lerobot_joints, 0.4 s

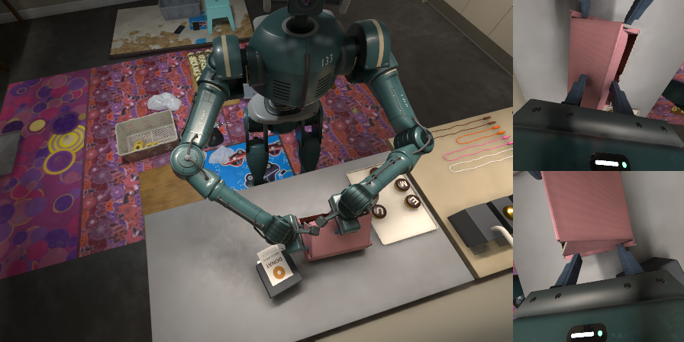R joints 79 27 -104 78 109 -50 -52, 505 -43 91, -3 48 -88, 100 5 -1, 64. L joints 66 18 -69 85 65 -100 -26, 491 61 157, 0 1 -100, -100 -6 0, 44. Torso joints 423. Base. Camera 688 -209 946, -48 5 -88, 14 99 -2
{"right_j1.pos": 79.4, "right_j2.pos": 27.5, "right_j3.pos": -104.4, "right_j4.pos": 78.3, "right_j5.pos": 108.7, "right_j6.pos": -49.5, "right_j7.pos": -52.3, "right_grip.pos": 59, "left_j1.pos": 66.0, "left_j2.pos": 18.3, "left_j3.pos": -69.3, "left_j4.pos": 84.8, "left_j5.pos": 65.5, "left_j6.pos": -99.9, "left_j7.pos": -26.4, "left_grip.pos": 40, "t1.pos": 423.2, "forward.pos": 0.0, "left.pos": 0.0, "turn_left.pos": 0.0}

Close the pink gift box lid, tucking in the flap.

{"right_j1.pos": 76.6, "right_j2.pos": 25.5, "right_j3.pos": -104.5, "right_j4.pos": 74.4, "right_j5.pos": 108.4, "right_j6.pos": -49.1, "right_j7.pos": -54.9, "right_grip.pos": 59, "left_j1.pos": 65.8, "left_j2.pos": 18.2, "left_j3.pos": -69.4, "left_j4.pos": 84.2, "left_j5.pos": 65.3, "left_j6.pos": -99.6, "left_j7.pos": -26.9, "left_grip.pos": 39, "t1.pos": 422.8, "forward.pos": -0.1, "left.pos": 0.1, "turn_left.pos": 0.0}
